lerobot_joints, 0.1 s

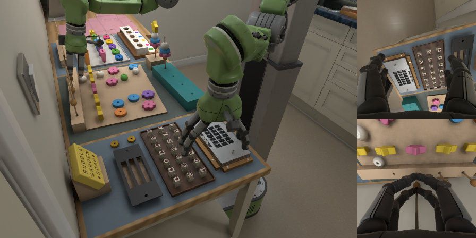R joints -11 19 39 40 146 102 68, 655 -91 118, 24 1 -97, -2 100 0, 0, tips 19 -6 147, 18 7 146, -18 8 147, -18 -8 147. L joints 41 -32 73 69 124 143 -107, 347 424 148, 0 0 -100, 98 -18 0, 126, tips 18 74 147, 18 -74 147, -18 -74 147, -18 74 147. Torso joints 847. Base. Camera 581 799 576, -27 -72 -64, -94 34 2
{"right_j1.pos": -11.5, "right_j2.pos": 18.9, "right_j3.pos": 39.4, "right_j4.pos": 40.0, "right_j5.pos": 145.9, "right_j6.pos": 101.9, "right_j7.pos": 68.4, "right_grip.pos": 0, "right_thumb_x.pos": 18.6, "right_thumb_y.pos": -5.7, "right_thumb_z.pos": 146.5, "right_index_x.pos": 18.4, "right_index_y.pos": 6.6, "right_index_z.pos": 146.2, "right_middle_x.pos": -18.4, "right_middle_y.pos": 8.2, "right_middle_z.pos": 146.7, "right_ring_x.pos": -18.4, "right_ring_y.pos": -8.3, "right_ring_z.pos": 146.9, "left_j1.pos": 40.5, "left_j2.pos": -31.9, "left_j3.pos": 73.5, "left_j4.pos": 68.7, "left_j5.pos": 124.0, "left_j6.pos": 142.8, "left_j7.pos": -107.1, "left_grip.pos": 100, "left_thumb_x.pos": 18.4, "left_thumb_y.pos": 74.0, "left_thumb_z.pos": 146.6, "left_index_x.pos": 18.4, "left_index_y.pos": -74.1, "left_index_z.pos": 146.5, "left_middle_x.pos": -18.4, "left_middle_y.pos": -74.1, "left_middle_z.pos": 146.5, "left_ring_x.pos": -18.4, "left_ring_y.pos": 74.1, "left_ring_z.pos": 146.5, "t1.pos": 846.5, "forward.pos": 0.0, "left.pos": 0.0, "turn_left.pos": 0.0}

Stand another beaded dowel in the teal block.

{"right_j1.pos": -11.4, "right_j2.pos": 18.3, "right_j3.pos": 42.2, "right_j4.pos": 40.6, "right_j5.pos": 144.1, "right_j6.pos": 105.9, "right_j7.pos": 66.4, "right_grip.pos": 0, "right_thumb_x.pos": 18.6, "right_thumb_y.pos": -4.0, "right_thumb_z.pos": 145.1, "right_index_x.pos": 18.4, "right_index_y.pos": 3.4, "right_index_z.pos": 144.2, "right_middle_x.pos": -18.4, "right_middle_y.pos": 4.0, "right_middle_z.pos": 144.3, "right_ring_x.pos": -18.4, "right_ring_y.pos": -3.1, "right_ring_z.pos": 144.4, "left_j1.pos": 40.5, "left_j2.pos": -31.9, "left_j3.pos": 73.5, "left_j4.pos": 68.7, "left_j5.pos": 124.0, "left_j6.pos": 142.8, "left_j7.pos": -107.2, "left_grip.pos": 100, "left_thumb_x.pos": 18.4, "left_thumb_y.pos": 74.0, "left_thumb_z.pos": 146.6, "left_index_x.pos": 18.4, "left_index_y.pos": -74.1, "left_index_z.pos": 146.5, "left_middle_x.pos": -18.4, "left_middle_y.pos": -74.1, "left_middle_z.pos": 146.5, "left_ring_x.pos": -18.4, "left_ring_y.pos": 74.1, "left_ring_z.pos": 146.5, "t1.pos": 846.6, "forward.pos": 0.0, "left.pos": 0.0, "turn_left.pos": 0.0}
